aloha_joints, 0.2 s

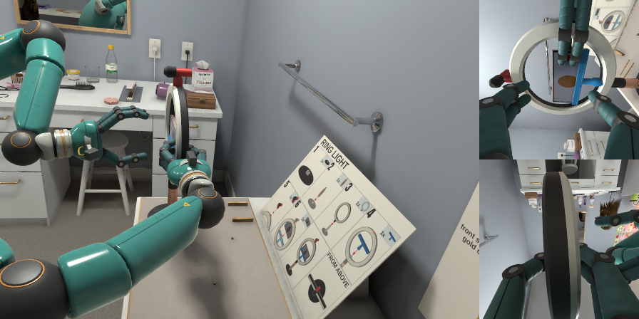R joints 82 85 -50 90 4 52 -4, 588 -179 1018, 20 98 4, -98 20 -1, 8, tips 0 -12 145, 12 13 146, -12 13 147. L joints 153 18 -103 113 -146 108 -53, 516 -123 1032, 100 -5 2, 2 1 -100, 90, tips 0 54 145, 12 -53 147, -12 -52 147. Torso joints 332. Base. Camera 284 -869 1372, 51 74 -44, 85 -52 12
[2.676, 0.315, -1.794, 1.974, -2.541, 1.888, -0.925, 0.71, 0.000, 0.054, 0.145, 0.012, -0.053, 0.147, -0.012, -0.052, 0.147, 1.433, 1.478, -0.868, 1.576, 0.067, 0.915, -0.073, 0.06, 0.000, -0.012, 0.145, 0.012, 0.013, 0.146, -0.012, 0.013, 0.147, 0.332, 0.000, 0.000, 0.000]

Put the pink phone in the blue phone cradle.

[2.718, 0.290, -1.810, 1.994, -2.492, 1.900, -0.878, 0.72, 0.000, 0.054, 0.145, 0.012, -0.053, 0.147, -0.012, -0.053, 0.147, 1.462, 1.509, -0.910, 1.580, 0.098, 0.923, -0.092, 0.25, 0.000, -0.029, 0.145, 0.012, 0.029, 0.146, -0.012, 0.029, 0.147, 0.330, 0.000, 0.000, 0.000]
